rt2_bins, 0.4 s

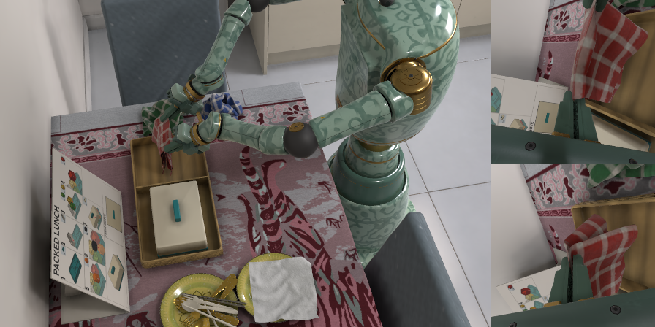R 701 -72 166, 74 9 -67, -67 1 -74, 3. L 701 54 164, 72 -27 -64, -67 1 -74, 2. Base. Camera 675 1277 1629, -10 -61 -79, -98 19 -1

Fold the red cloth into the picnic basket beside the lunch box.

0 140 127 142 128 117 128 253 140 128 142 128 117 128 253 128 128 128
